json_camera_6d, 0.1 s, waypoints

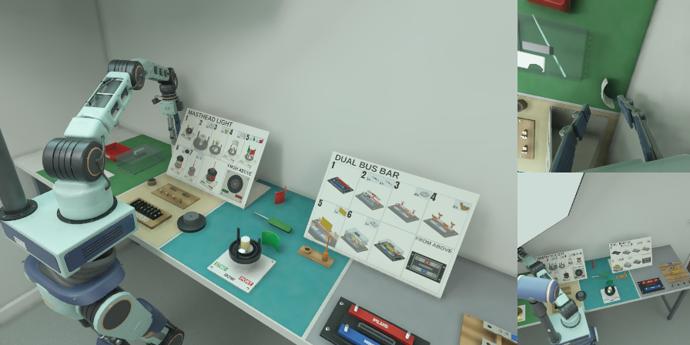R -384 -166 1503, 5 88 47, 10 -48 87, 62. Base. Camera 712, 4 -87 -49
{"arm": {"position": [-0.384, -0.166, 1.503], "rotation": [-0.994, -0.009, 0.112, 0.103, -0.476, 0.874], "gripper": 0.062}, "base": [0.000, 0.000, 0.000]}

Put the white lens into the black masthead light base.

{"arm": {"position": [-0.385, -0.159, 1.507], "rotation": [-0.994, -0.008, 0.112, 0.102, -0.485, 0.868], "gripper": 0.062}, "base": [0.000, 0.000, 0.000]}
